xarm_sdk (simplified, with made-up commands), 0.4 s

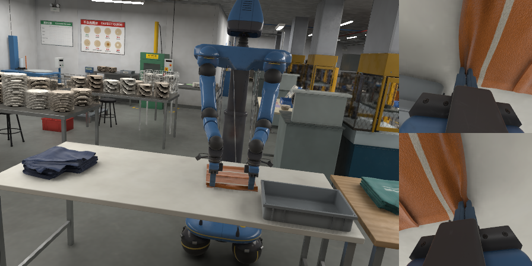R 650 -72 18, 2 0 -100, 100 7 2, 6. L 625 131 18, 2 0 -100, -100 -6 -2, 6. Base. Camera 2190 29 687, -96 -12 -25, -14 99 8
right.set_servo_cartesian([650.0, -72.3, 18.1, 178.7, -0.1, 94.0])
right.set_gripper_position(55)
left.set_servo_cartesian([624.9, 130.7, 17.8, -178.8, -0.3, -86.3])
left.set_gripper_position(54)
base.move(0.0, 0.0, 0.0)

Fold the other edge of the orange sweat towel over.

right.set_servo_cartesian([628.4, -75.6, 37.4, 174.4, 0.1, 94.9])
right.set_gripper_position(67)
left.set_servo_cartesian([603.7, 129.4, 38.1, -174.5, -0.3, -85.3])
left.set_gripper_position(64)
base.move(-0.1, 0.2, 0.0)
